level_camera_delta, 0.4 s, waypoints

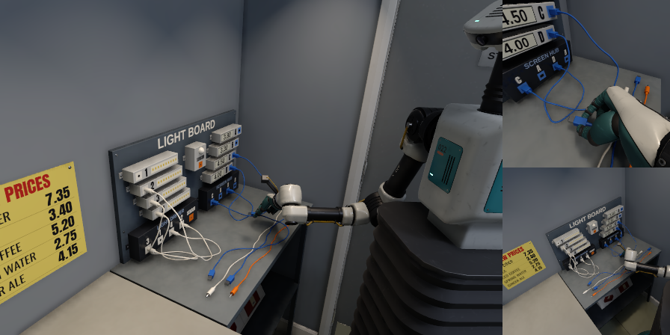R 64 651 1130, -58 80 12, 23 2 97, 3, tips 16 34 124, 16 59 126, 7 45 63, -10 42 56, -22 42 51. Base. Camera 701, 2 38 93, 100 -6 0

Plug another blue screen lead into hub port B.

R586482550501522503497t502518493i503482493m500500500r500500500l500500500 B500500500
